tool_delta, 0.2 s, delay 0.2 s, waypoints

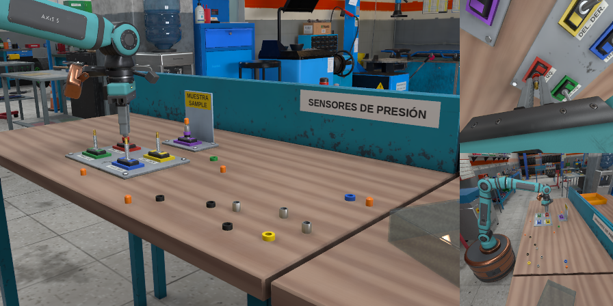R -275 236 1189, 0 100 0, -1 0 -100, 12. Camera 296, -1 25 97, 100 2 0

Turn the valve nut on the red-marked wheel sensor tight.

R500500500500500567488
